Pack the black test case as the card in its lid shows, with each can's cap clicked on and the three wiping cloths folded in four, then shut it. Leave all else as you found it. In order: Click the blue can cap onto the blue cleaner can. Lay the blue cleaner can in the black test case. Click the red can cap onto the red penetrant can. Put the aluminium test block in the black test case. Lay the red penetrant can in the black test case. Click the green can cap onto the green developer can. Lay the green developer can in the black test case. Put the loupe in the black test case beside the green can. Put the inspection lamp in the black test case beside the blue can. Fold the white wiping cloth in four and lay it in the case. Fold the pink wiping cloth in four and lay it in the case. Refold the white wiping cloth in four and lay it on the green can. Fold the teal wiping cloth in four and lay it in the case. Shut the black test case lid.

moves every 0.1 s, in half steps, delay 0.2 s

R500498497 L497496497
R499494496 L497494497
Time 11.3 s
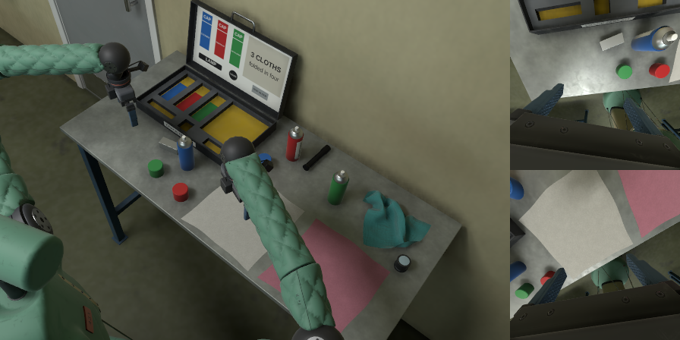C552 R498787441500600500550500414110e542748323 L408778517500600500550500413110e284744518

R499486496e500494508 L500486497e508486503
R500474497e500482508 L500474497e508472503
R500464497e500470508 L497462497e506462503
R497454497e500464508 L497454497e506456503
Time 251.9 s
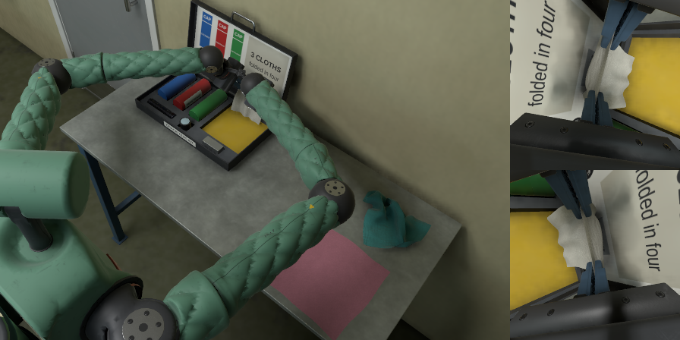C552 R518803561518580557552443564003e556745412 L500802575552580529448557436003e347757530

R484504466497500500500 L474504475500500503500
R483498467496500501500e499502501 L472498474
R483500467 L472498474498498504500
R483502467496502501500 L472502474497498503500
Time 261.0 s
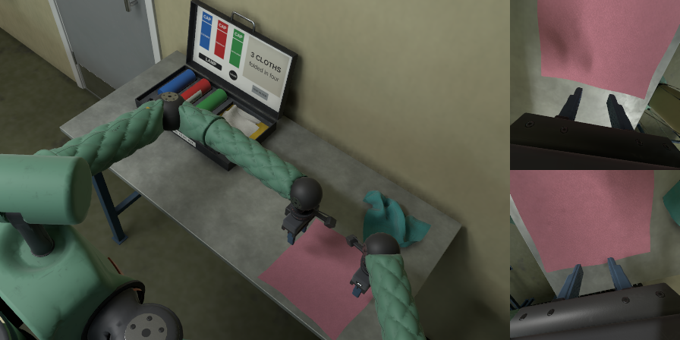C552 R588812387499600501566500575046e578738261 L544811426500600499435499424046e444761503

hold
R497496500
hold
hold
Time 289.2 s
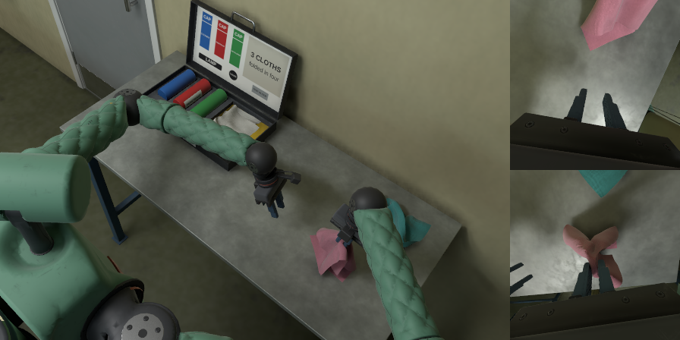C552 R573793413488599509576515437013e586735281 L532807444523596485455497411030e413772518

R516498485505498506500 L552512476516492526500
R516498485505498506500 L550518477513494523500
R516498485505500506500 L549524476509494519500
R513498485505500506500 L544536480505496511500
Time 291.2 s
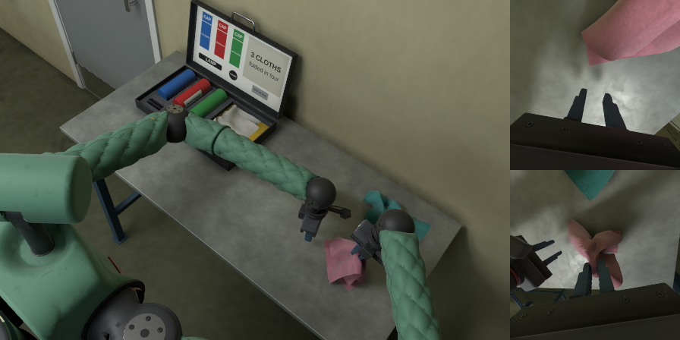C552 R583796405479596517575526439013e582736270 L555820435500600499462500408030e446769499

R526534478500500497500 L514488495
R526536475 L514488495
R526534475 L514488495
R528534477 L516488493e526490481
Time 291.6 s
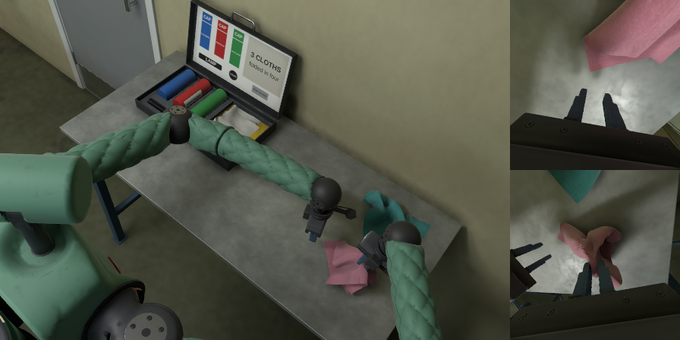C552 R589804400480597517575526439013e580738266 L559818434500600499462500408030e448768497

R528534477 L516488493
R528532477 L517488495500498500500
R526532475 L516490496
R526532475 L514490495
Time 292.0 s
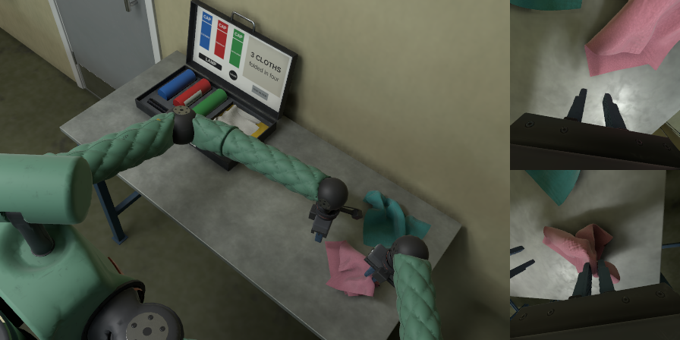C552 R595812395480597517575526439013e579739263 L563817432500600500462500407030e452766494

R528532474 L514488495501500499500
R525528477 L513488493
R522526479 L511490495
R516518485 L509492497
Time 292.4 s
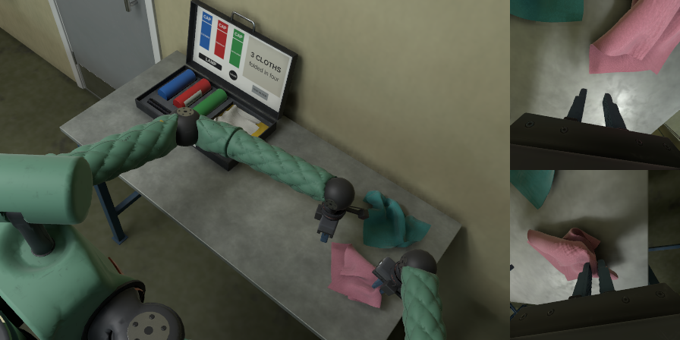C552 R601820390480597517575526439013e578740261 L566815431500600500463500407030e455765492

R510510490 L506492497
R503504494
R499498499
R497496500
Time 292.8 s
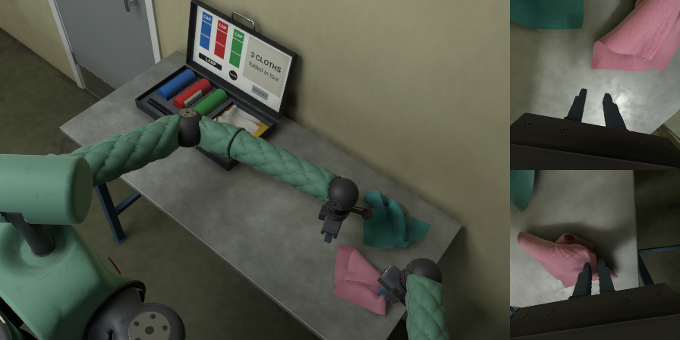C552 R604823388480597517575526439013e578741260 L568814431500600500463500407030e456764491

hold
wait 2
L503500497
L509504495499500496500
L514508489497502494500
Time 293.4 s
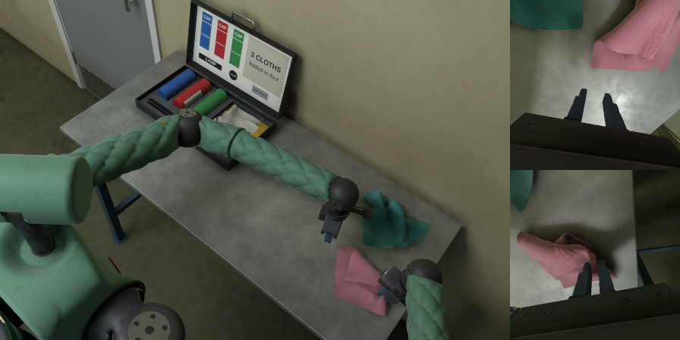C552 R604823388480597517575526439013e578741260 L568814431500600500463500407030e456764491

L520512489497502491500
L527514485496502490500
L529516484495502489500
L532518481493504487500
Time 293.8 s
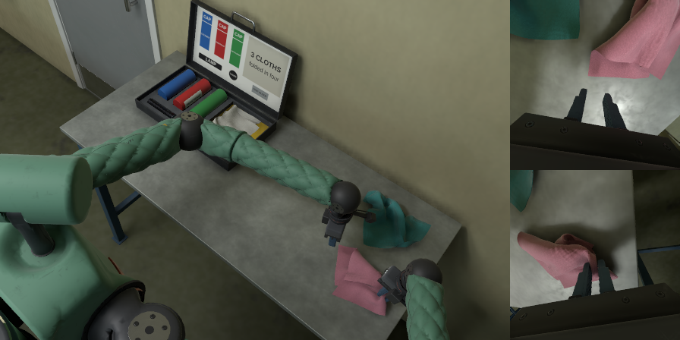C552 R604823388480597517575526439013e578741260 L573817428506600498462500408030e458767488

L532518481495504486500
L526520484496502490500
L519526488497502491500
L510528493e510516482
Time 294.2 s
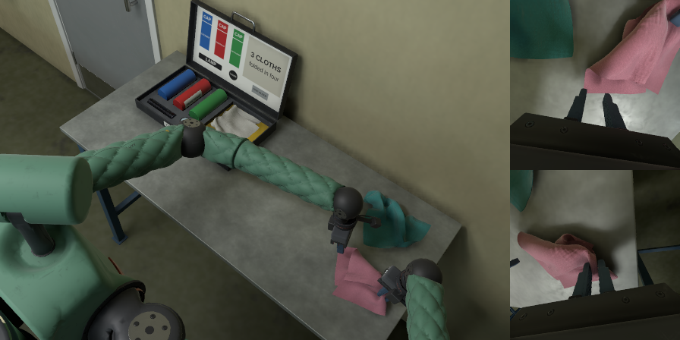C552 R604823388480597517575526439013e578741260 L580822424513599494460500409030e459772485

Re508498517 L501526499e509512486
L499518501
L497512500
L497506500
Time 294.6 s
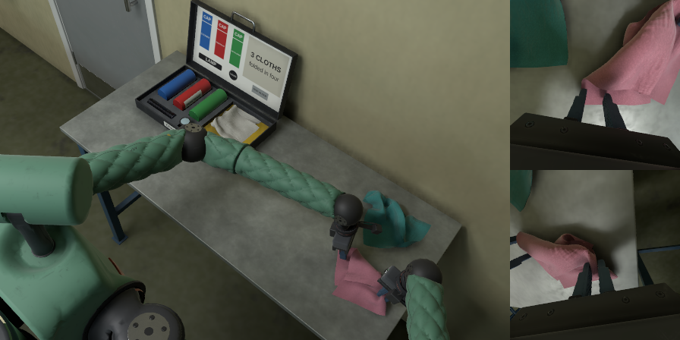C552 R604823388480597517575526439013e578740261 L582828424515599493459500409030e459774484

hold
hold
hold
L496502498500500500497
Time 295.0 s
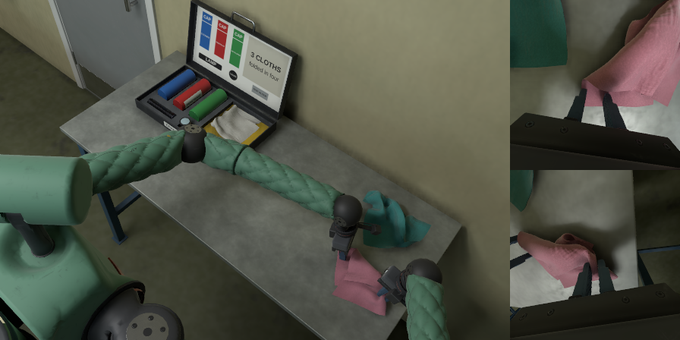C552 R604823388480597517575526439013e578740261 L582829424516599493459500409030e459774484

hold
hold
L497502500500500500497
hold
L497502500500500500497
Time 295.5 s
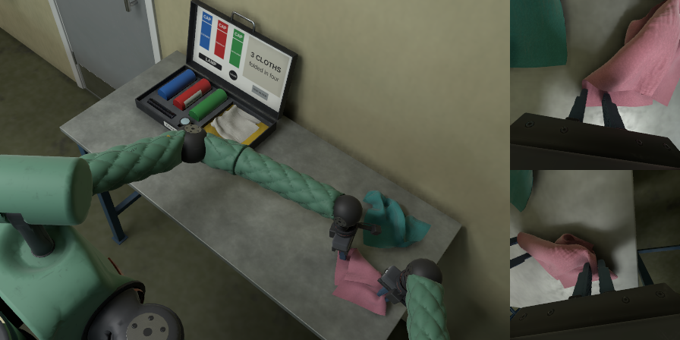C552 R604823388480597517575526439013e578740261 L582829424516599493459500409024e459774484

hold
L497502500500500500497
hold
L496502498500500500497
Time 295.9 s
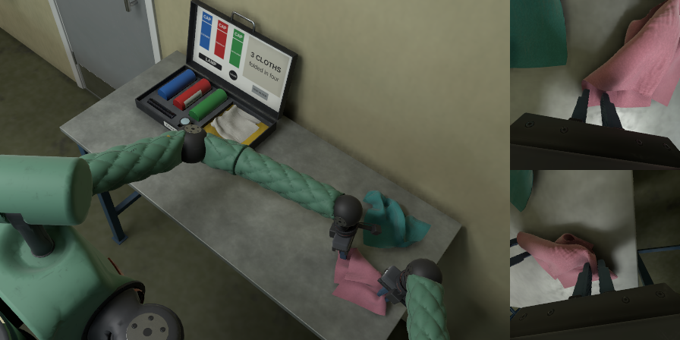C552 R604823388480597517575526439013e578740261 L582829424515599493459500409019e459774484

hold
L496502498500500500497
hold
L497502500500500500497
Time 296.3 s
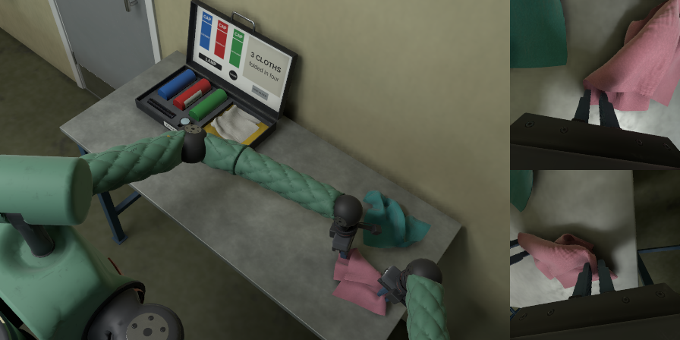C552 R604823388480597517575526439013e578740261 L582829424515599493459500409014e459774484

hold
L496502498500500500497
hold
L496502498500500500497
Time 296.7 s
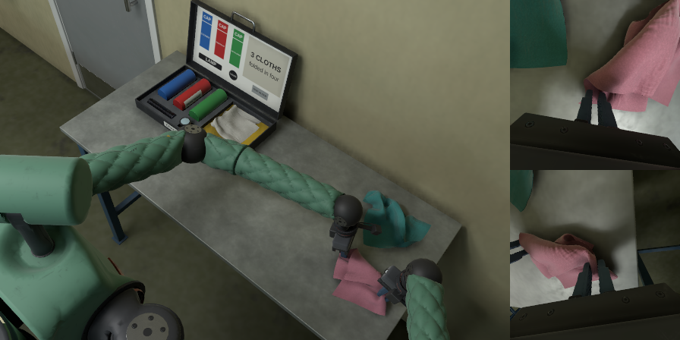C552 R604823388480597517575526439013e578740261 L582829424515599493459500409007e459774484

hold
hold
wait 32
R499490499500500500517
R500482497
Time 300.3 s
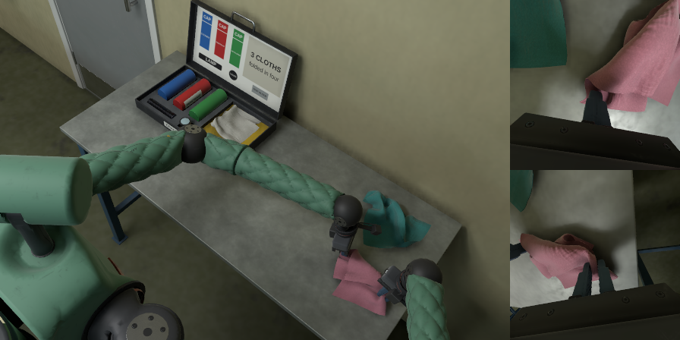C552 R604823388480597517575526439013e578740261 L582829424516599493459500409000e459774484

R502474496
R502468496
R499460496
R493458496500498497500
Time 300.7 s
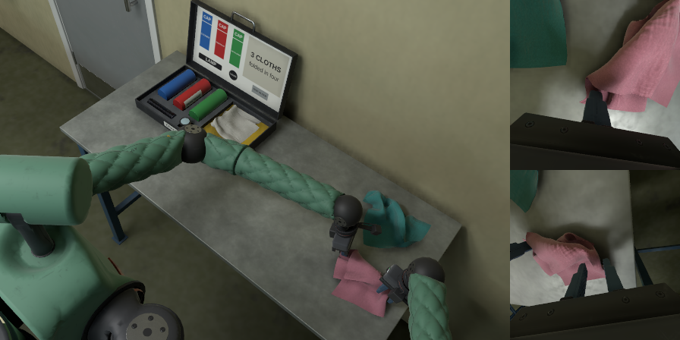C552 R605819387480597517575526439030e577739260 L582829424515599493459500409000e459774484

R477472499500496492500
R463488505500496486500
R459500509502496484500
R459506509502494484500
